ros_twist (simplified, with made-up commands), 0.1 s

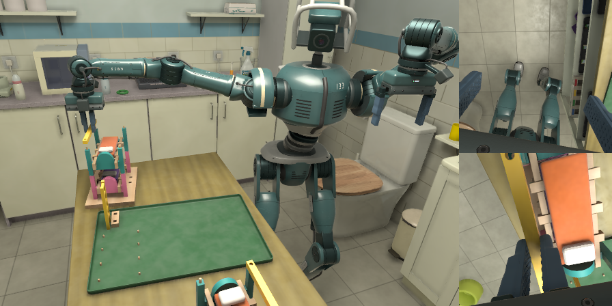R 129 -804 246, 0 0 -100, -9 100 0, 12. L 477 62 406, 0 0 -100, 0 -100 0, 110. Base. Camera 1202 -458 691, -88 11 -45, 11 99 4

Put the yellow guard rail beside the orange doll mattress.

right_twist: {linear: {x: -0.002, y: -0.001, z: -0.037}, angular: {x: 0.00, y: 0.00, z: 0.00}}
right_gripper: {position: 0.000}
left_twist: {linear: {x: 0.000, y: 0.000, z: 0.000}, angular: {x: 0.00, y: 0.00, z: 0.00}}
left_gripper: {position: 0.110}
cmd_vel: {linear: {x: 0.000, y: 0.000}, angular: {z: 0.00}}
